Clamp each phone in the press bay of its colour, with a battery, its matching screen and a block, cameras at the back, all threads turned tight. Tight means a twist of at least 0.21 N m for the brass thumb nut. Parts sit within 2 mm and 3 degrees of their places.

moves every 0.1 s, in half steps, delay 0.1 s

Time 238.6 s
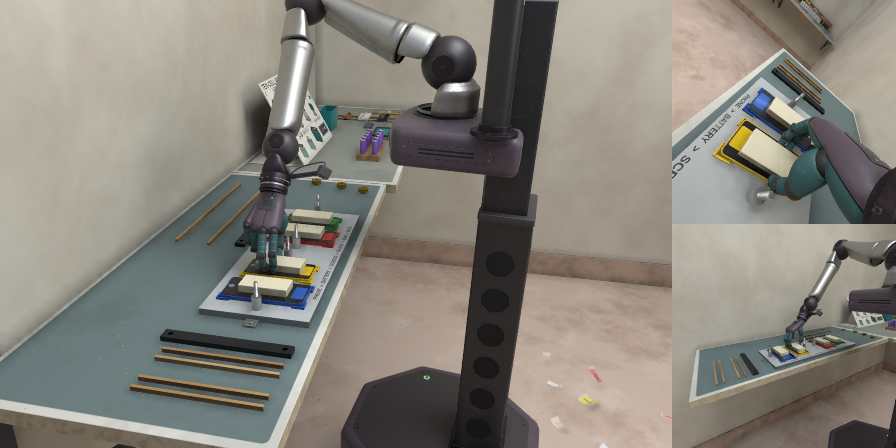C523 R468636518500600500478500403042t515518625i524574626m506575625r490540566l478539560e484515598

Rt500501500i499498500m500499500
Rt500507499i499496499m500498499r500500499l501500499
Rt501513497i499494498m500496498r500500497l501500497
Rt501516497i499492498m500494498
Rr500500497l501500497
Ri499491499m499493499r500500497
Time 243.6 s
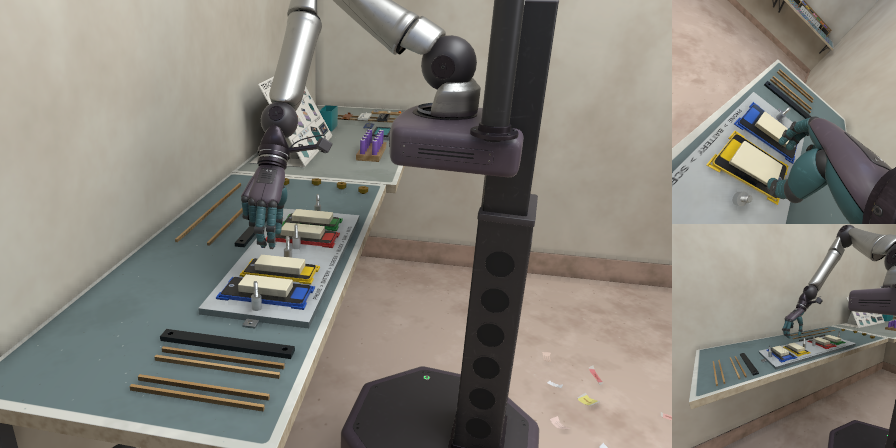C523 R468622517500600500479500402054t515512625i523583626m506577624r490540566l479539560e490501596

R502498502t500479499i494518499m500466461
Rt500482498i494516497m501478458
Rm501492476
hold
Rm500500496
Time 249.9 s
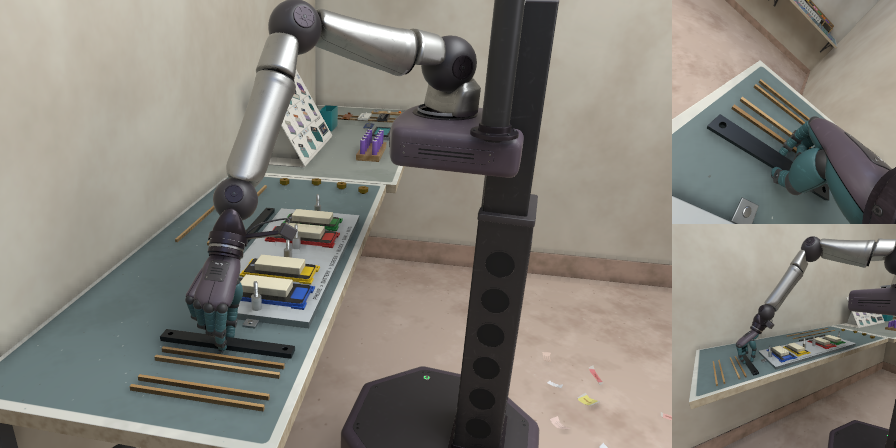C523 R453642456500600500478500402010t515528624i515563626m506544564r490541557l479541551e481523536

R506412511500524500500t501511497m500501499r500502499l500501499
R510392520500546500500
R516394540500568500500
R522408559500582500500
R526432578500588500500e586392470
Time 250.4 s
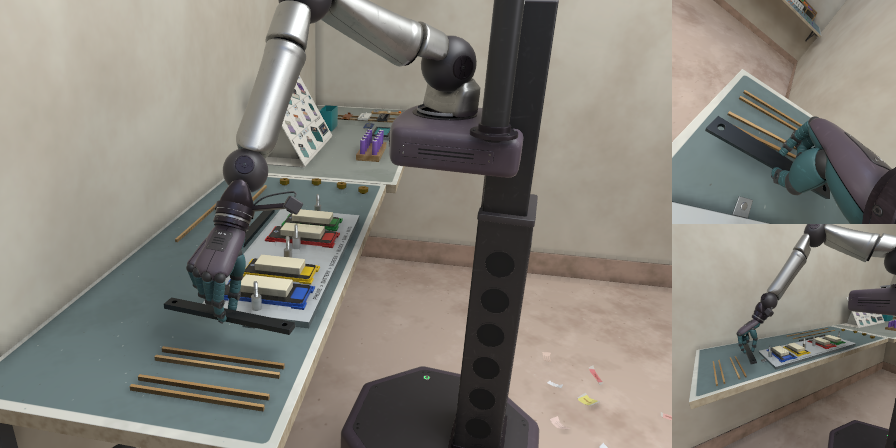C523 R454628458500600500460500409010t515528624i515562626m507545562r490543556l478542550e487507535

R529450592500592500500e580412472
R531468602502592500500
R534480605502594500500
R534490607502592500500
R536496607502592502500
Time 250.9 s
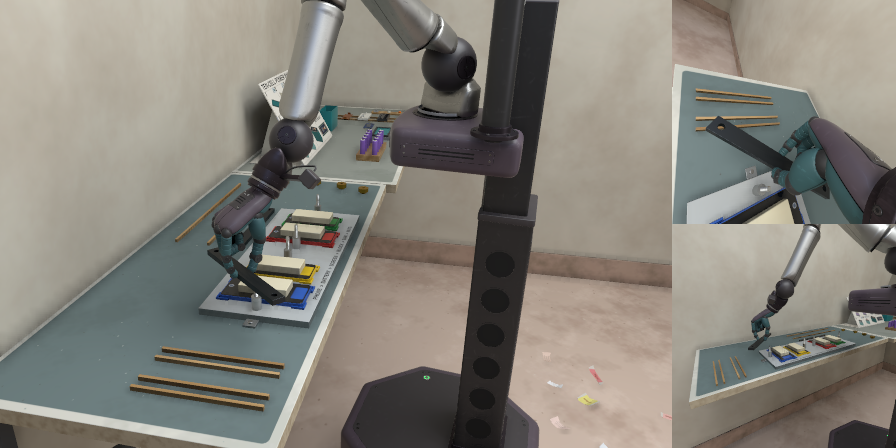C523 R460618476500600499411500454010t515528624i515562626m507545562r490543556l478542550e504487529

R536502609502592502500
R536508609502590500500
R536516609502576500500
R536524605502560500500
R528528580502536500500
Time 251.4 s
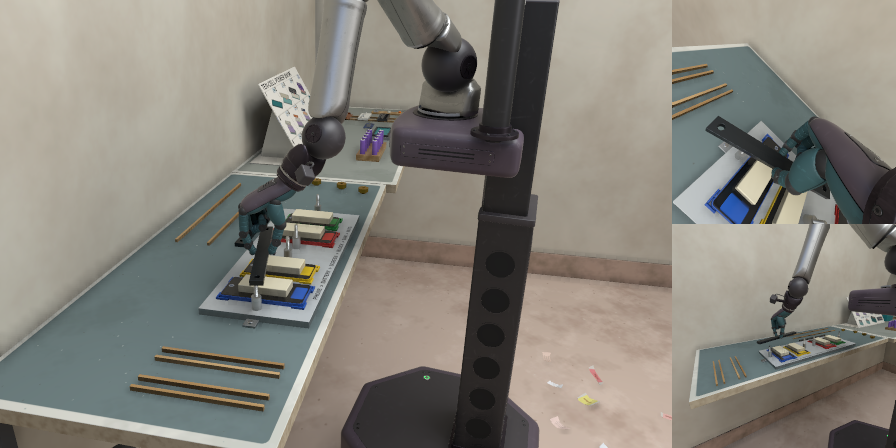C523 R466619497500600499400500510010t515528624i515562626m507545562r490543556l478542550e508485527

R519528551
R509520525
hold
hold
hold
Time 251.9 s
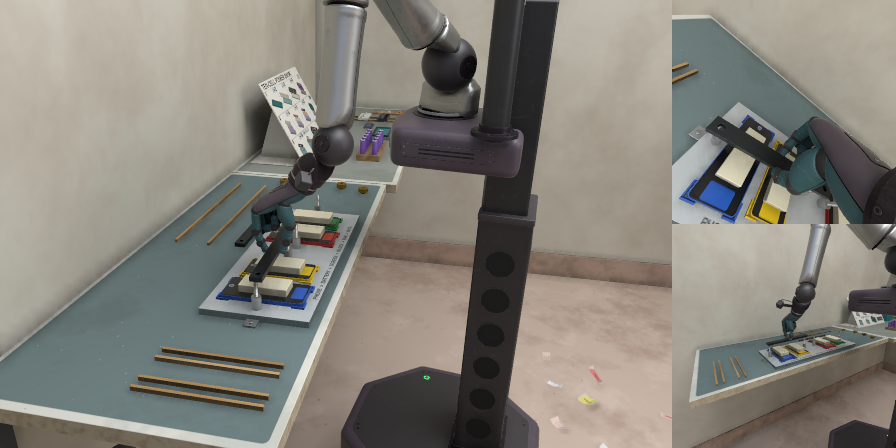C523 R469623505500600500402500521010t515528624i515562626m507545562r490543556l478542550e506487526

hold
hold
hold
R502498500500502500500
R498500500500506500500
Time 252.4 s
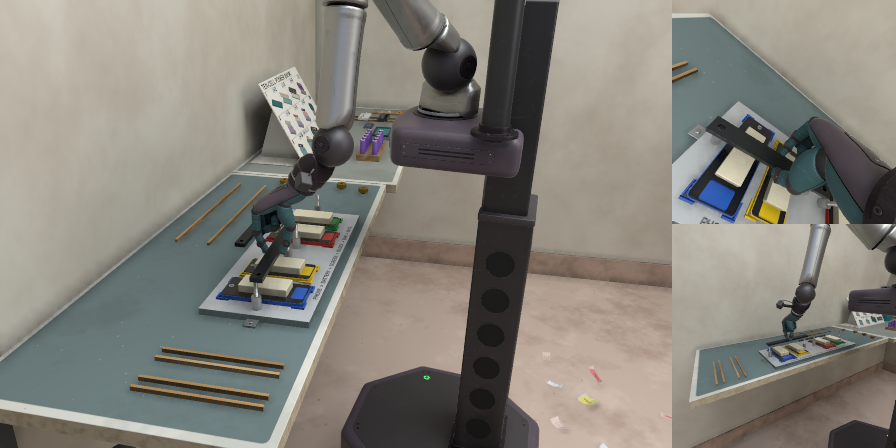C523 R469623505500600500402500521010t515528624i515562626m507545562r490543556l478542550e506487526

R498504500
R498508500
R500510502500502500500
R500512502
R500510502t502512497i501489497
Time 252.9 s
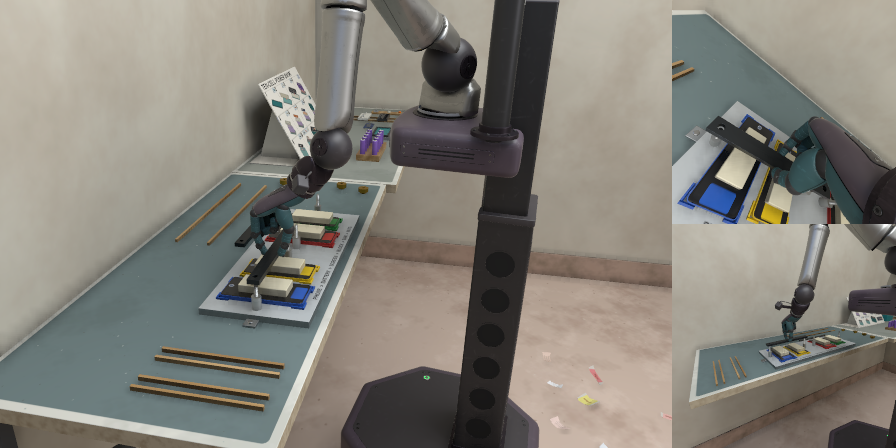C523 R468625505500600500403500524010t515528624i515562626m507545562r490543556l478542550e505489525

R498506502
R498502502
hold
R502500502
R504500501
R506500501
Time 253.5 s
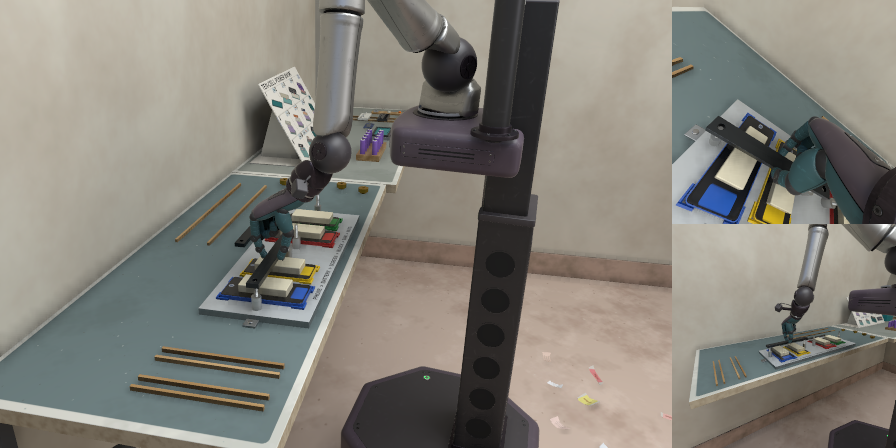C523 R468626505500600500403500524010t515528624i515562626m507545562r490543556l478542550e504490525

R508500500
hold
hold
R502500502
R498502502
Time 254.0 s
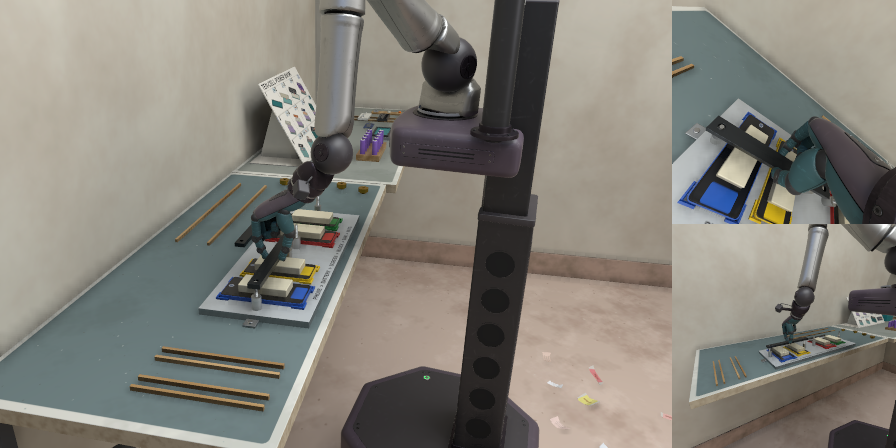C523 R469627505500600500403500524010t515528624i515562626m507545562r490543556l478542550e504490525

R498506502
R498508502
R500512502
R502512502
R502514502
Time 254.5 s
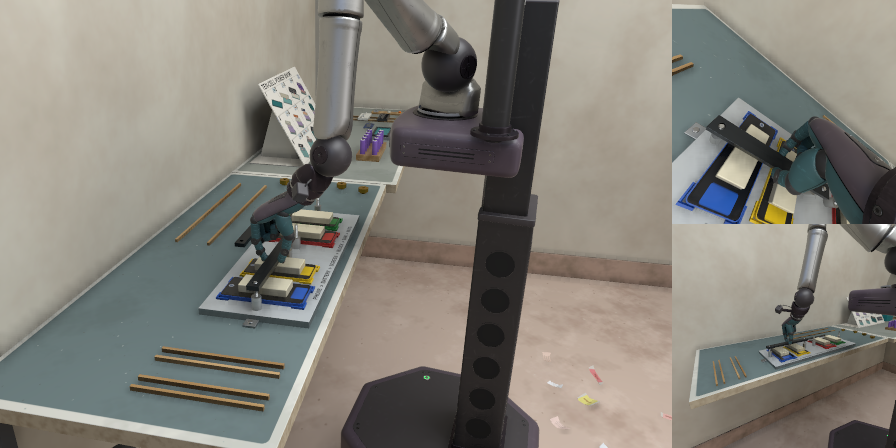C523 R468628505500600500403500524010t515528624i515562626m507545562r490543556l478542550e503492524

R502514500
R502514500
R502514502
R502512502
R502510502
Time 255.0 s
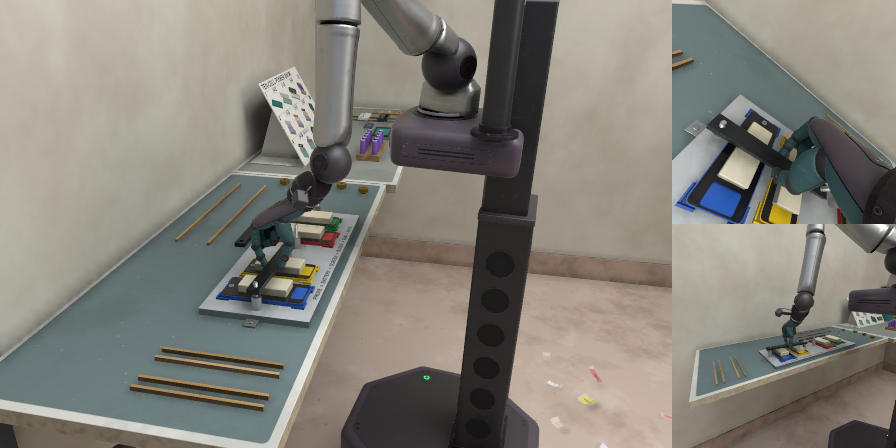C523 R468632505500600500403500524010t515528624i515562626m507545562r490543556l478542550e502495523

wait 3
Rt501508498i501492498
Rt500502500i500498500
Rt500499500i500501500
Rt500497500i500503500
Rt500495500i500506500m500500501
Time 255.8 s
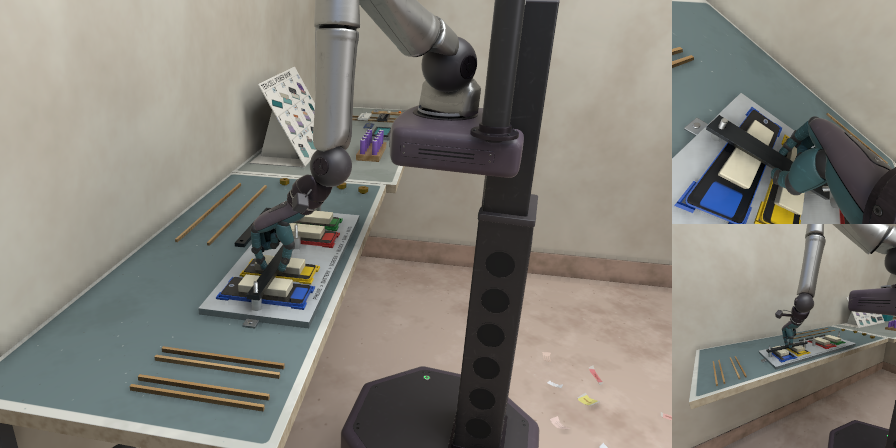C523 R468633505500600500403500524013t515526625i515564626m507545562r490543556l478542550e501495522

Rt500492500i500509499m500500502r500499502l500499501
Rt500497500i500506499m500499507r500498506l501498505
Rr500498504l500499504
R502496502i500499500m500500506r500497504l501499506
R502484502i500499500m500500505r500499505
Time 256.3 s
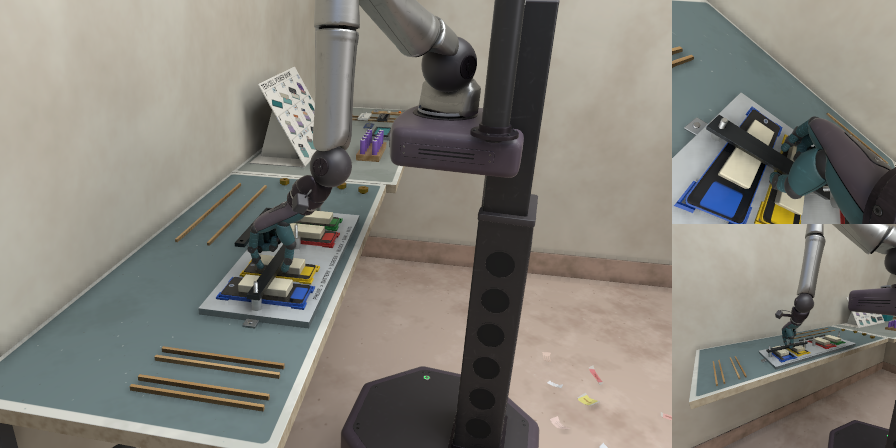C523 R468633505500600500403500524021t515522625i515572625m507544570r490540561l478540555e501496522

R502468502m500500502l501499504
R502450502m500500502r500501503l500500502
R502440502m500500502
R502448502r500500501
R502462502
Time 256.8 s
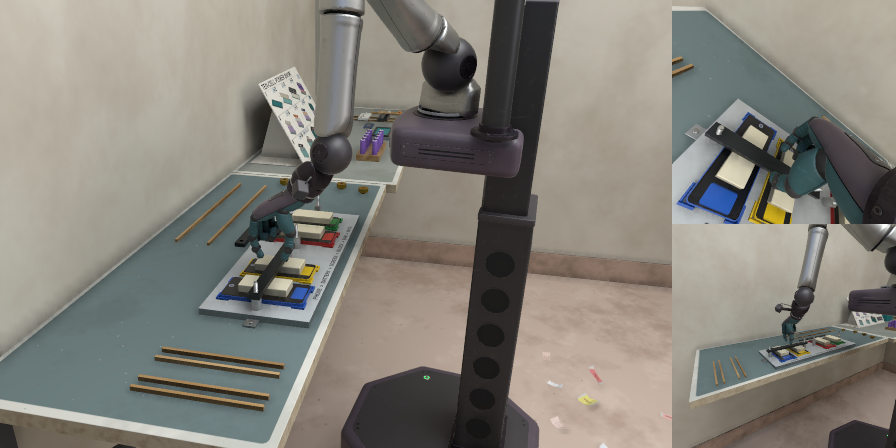C523 R468624505500600500403500524021t515522625i515571625m507544574r490540566l479539559e505488526

R502478502
hold
hold
hold
R501498504t500502500i500499500
R497498525t500504499i500497499
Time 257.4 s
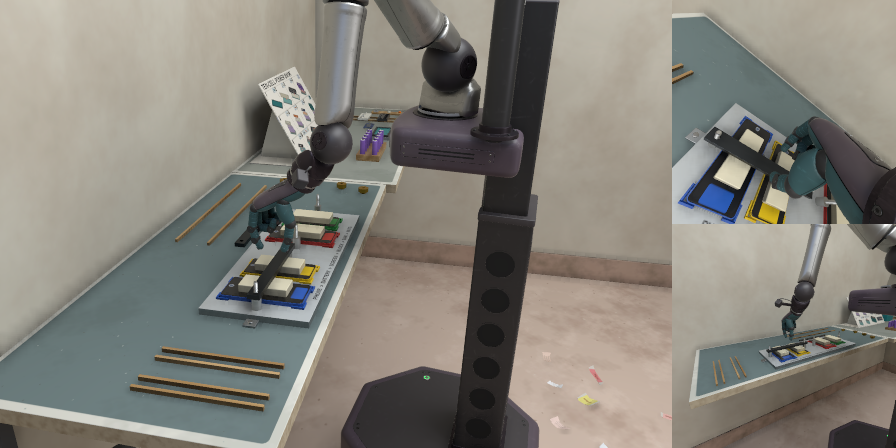C523 R469622505500600500403500524020t515522625i515571625m507544574r490540566l479539559e506486527

R490498551t501509498i501492498m500500498r500501498l500500498
R480500592t500502500i500498500m499500500r500501500l501500500
R474500626t500505500i500496500m500500499r500500499l500500499
R469500651498498500500t499496501i499504501m500500501r500500501l500500501
R468500664m500500501
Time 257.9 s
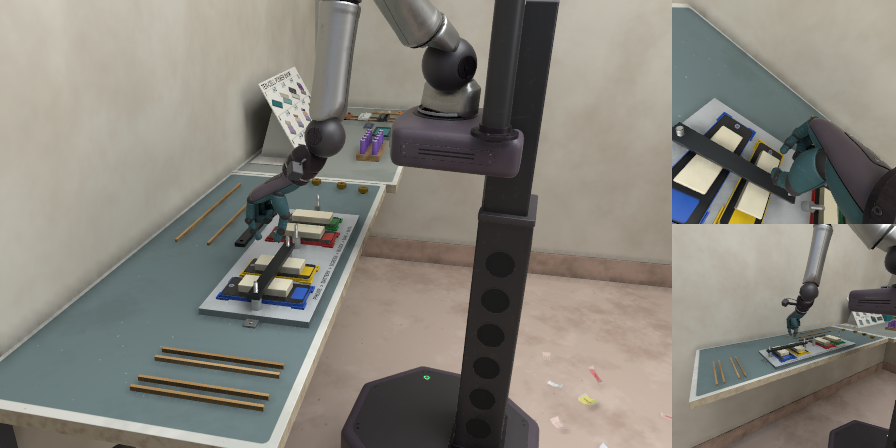C523 R464622522500600500403500524012t515528624i515567625m506543573r490540565l478539559e503484536

R467500670500498498500r500500501
R468500672500498498500t500498500
R468502672
R468508672500498500500
R467518670500498500500
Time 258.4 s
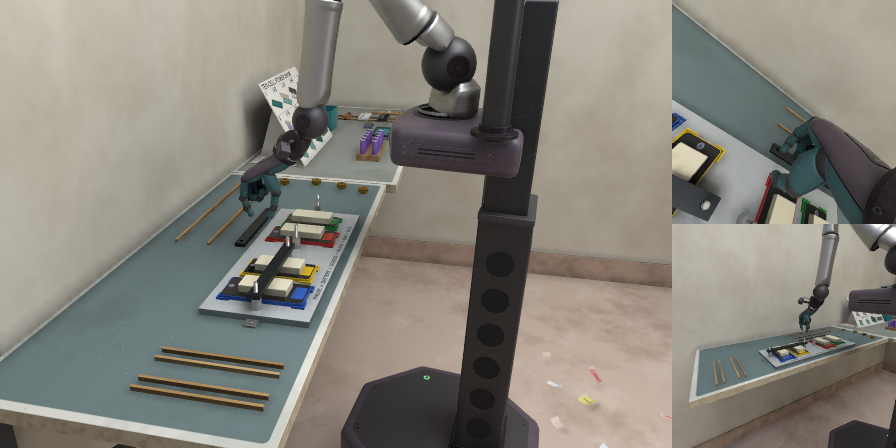C523 R457622556501600500403501523018t515524624i515570625m506544574r490540566l478539559e496484560

R468532664e480534653
R473550638500498500500e475552638
R479564608e470566612
R489562566e470562571
R497548533e473550540
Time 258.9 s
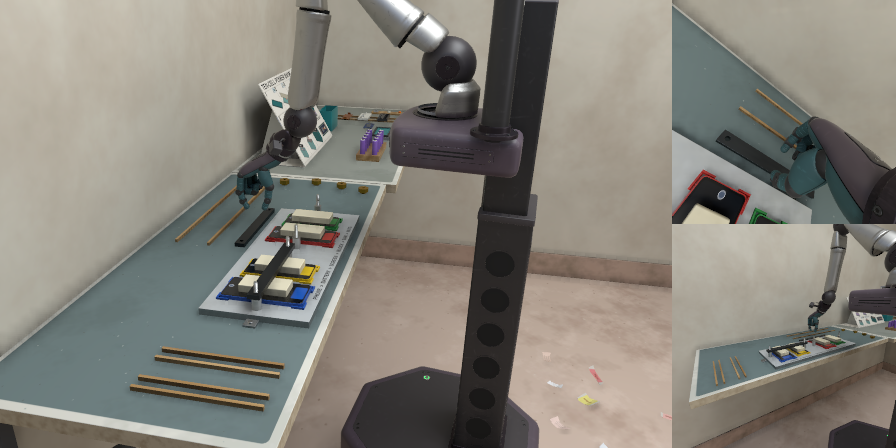C523 R451632581501600499402501522018t515524624i515570625m506544574r490540566l478539559e491493584

R500528512e483530518
Re491516506
R502506502
hold
hold
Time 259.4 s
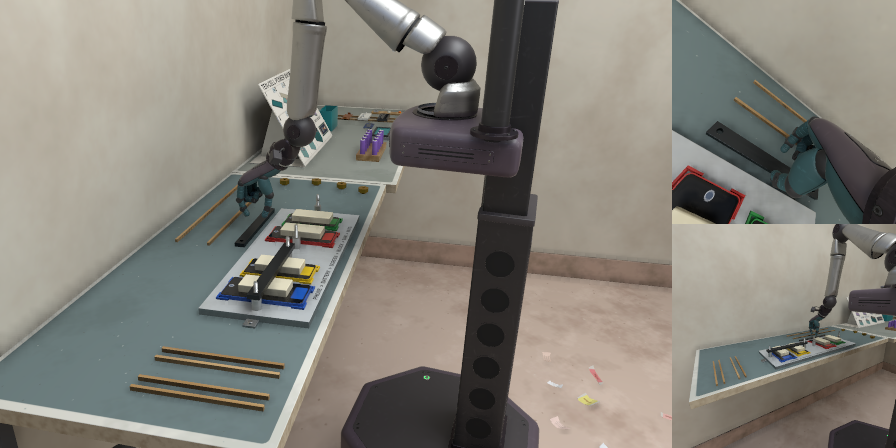C523 R451636583501600500402501522018t515524624i515570625m506544574r490540566l478539559e489497587

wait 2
R502516500
R502532498500500502500
R502540498
R502534498
R500522500
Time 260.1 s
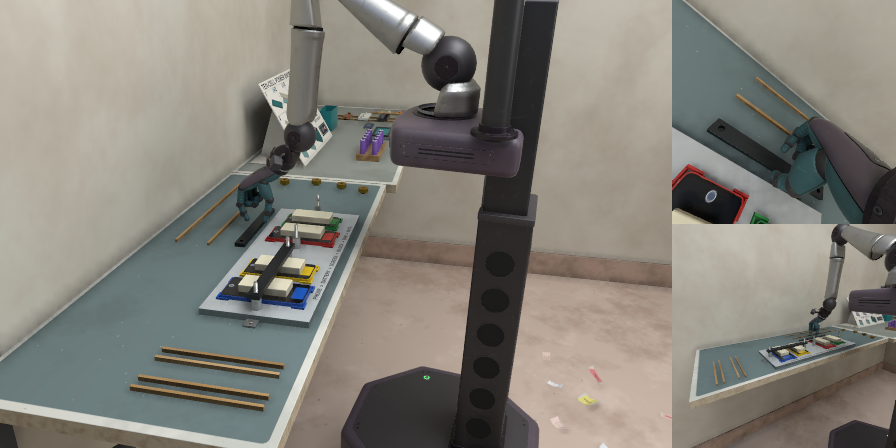C523 R451640582500600500402500522018t515524624i515570625m506544574r490540566l478539559e486502587

R502514500
hold
hold
hold
R502502502t500504500i500496500
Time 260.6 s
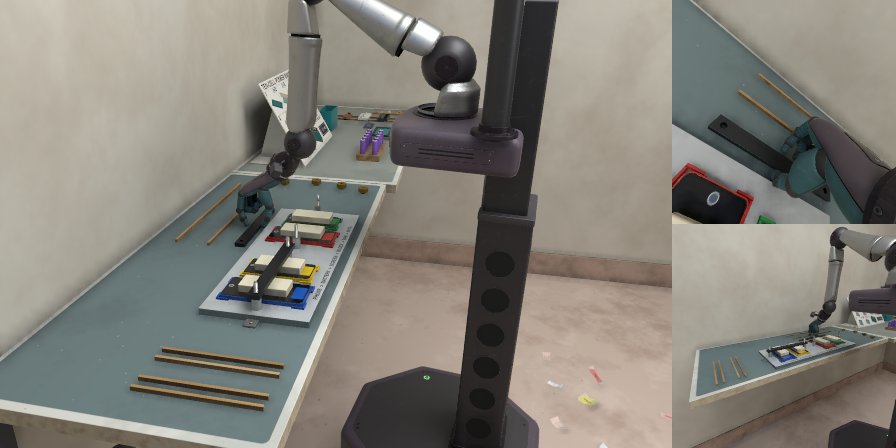C523 R451642582500600500402500522017t515524624i515570625m506544574r490540566l478539559e485504587

hold
Rt500505500
Rt500499500i500495500
Rt500499500
Ri500494500
Ri500493500
Rt500501500i501493500
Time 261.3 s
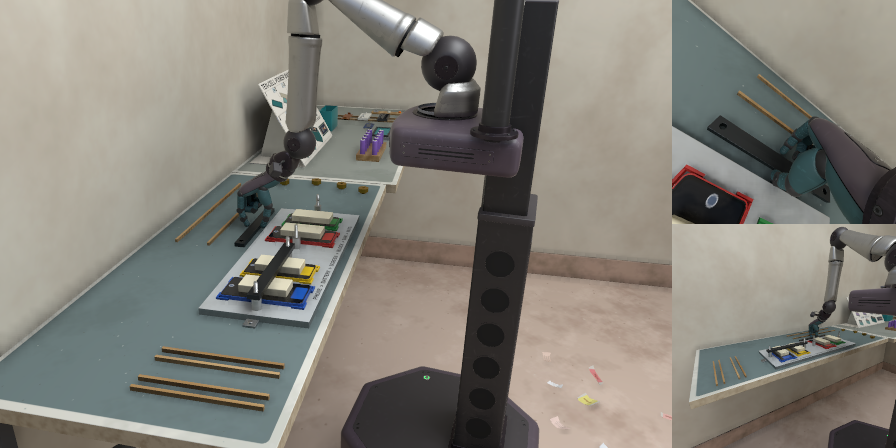C523 R450642582499600500402499522015t515525625i515567626m506543574r490540566l478539559e485503587

Ri501491499
Ri501489499
Ri501489499
Ri501489499
Rt501505499i502491497
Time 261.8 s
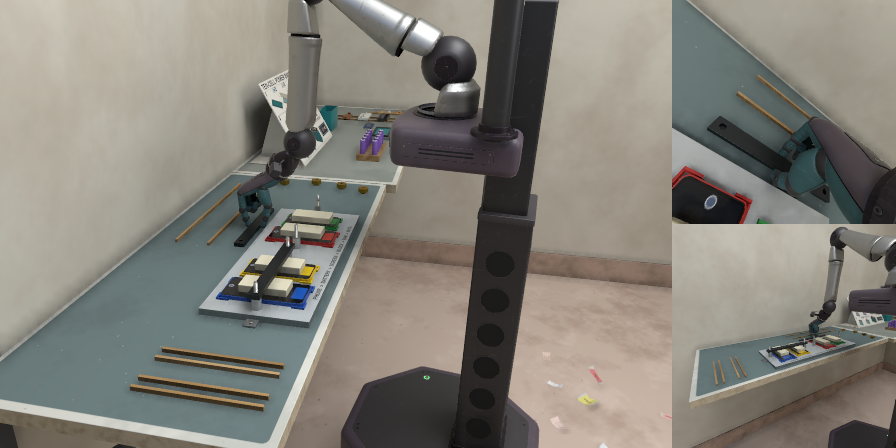C523 R450642582499600500402499522013t515525625i515562628m506543574r490540566l478539559e485503587

Rt501510498i502487495m500500498r500500498l501500498
Rt501513497i503485494m500500497r500500497
Rm500500497l501500497
Rm500500497r500500497
Rm500500497r500500497l500500498
